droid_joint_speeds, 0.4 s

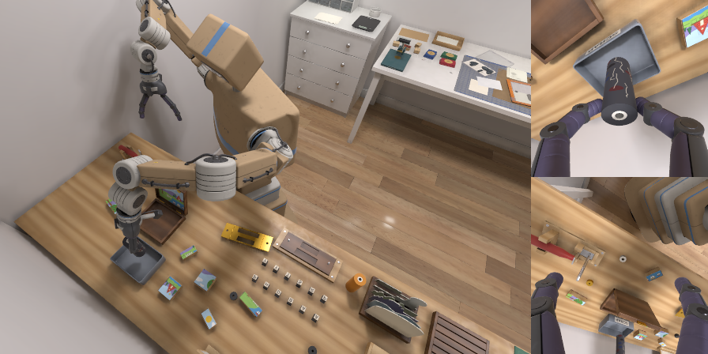R joints 154 28 -105 120 -62 45 44, 309 -140 244, 11 17 -98, -85 53 0, 126, tips 0 -74 146, 0 74 147. L joints 132 25 -125 82 -65 20 56, 546 277 158, 34 0 -94, 1 100 0, 31, tips 0 24 146, 0 -24 146. Torso joints 383. Base. Camera 343 736 945, -30 -50 -81, -88 48 3

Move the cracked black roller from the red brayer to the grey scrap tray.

[0.00, 0.00, 0.00, 0.00, 0.00, 0.00, 0.00, 0.00, 0.000, 0.000, 0.000, 0.000, 0.000, 0.000, -0.21, -0.09, -0.04, -0.19, 0.10, -0.06, -0.06, 0.87, 0.000, 0.000, 0.000, 0.000, 0.000, 0.000, 0.000, 0.000, 0.000, 0.000]
